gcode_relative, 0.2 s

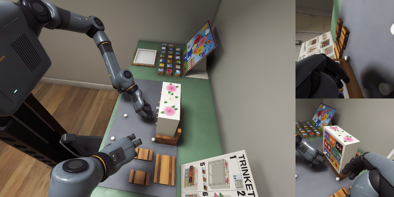R 454 -178 239, -20 37 -91, 88 48 1, 74, tips 17 1 124, 28 92 125, 6 92 125, -13 40 66. L 545 83 77, 71 5 -70, -7 100 0, 32, tips 17 -23 124, 26 -71 125, 6 -71 125, -13 -40 67. Base. Camera 547 -357 719, -1 64 -77, 100 4 2

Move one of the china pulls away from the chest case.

T2 G91 G1 X3.1 Y0.9 Z-12.1 A0.0 B0.0 C0.3 S31.6
